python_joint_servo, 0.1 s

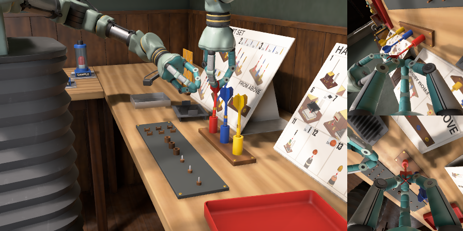R joints 101 11 -115 70 -93 80 -67, 596 -39 938, 4 8 -100, 12 -99 -8, 1, tips 0 -9 147, 9 7 147, -5 3 145. L joints 75 39 -101 81 -26 36 75, 580 52 907, 19 -91 -38, -7 37 -93, 0, tips 0 7 147, 7 -4 147, -7 -4 147. Torso joints 363. Base. Camera 82 -823 1164, 42 85 -32, 89 -45 -1
right.servo_j([1.768, 0.192, -2.004, 1.219, -1.623, 1.400, -1.164])
right.gripper.move(0.001)
right.move_thumb(0.000, -0.009, 0.147)
right.move_index(0.009, 0.007, 0.147)
right.move_middle(-0.005, 0.003, 0.145)
left.servo_j([1.309, 0.687, -1.755, 1.421, -0.452, 0.629, 1.310])
left.gripper.move(0.000)
left.move_thumb(0.000, 0.007, 0.147)
left.move_index(0.007, -0.004, 0.147)
left.move_middle(-0.007, -0.004, 0.147)
torso.move(0.363)
base.move(0.000, 0.000, 0.000)

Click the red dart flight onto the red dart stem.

right.servo_j([1.757, 0.190, -2.007, 1.214, -1.624, 1.396, -1.165])
right.gripper.move(0.000)
right.move_thumb(0.000, 0.005, 0.140)
right.move_index(-0.002, -0.006, 0.139)
right.move_middle(0.002, -0.004, 0.140)
left.servo_j([1.309, 0.686, -1.755, 1.419, -0.453, 0.630, 1.310])
left.move_thumb(0.000, 0.004, 0.144)
left.move_index(0.001, -0.002, 0.144)
left.move_middle(-0.002, -0.002, 0.144)
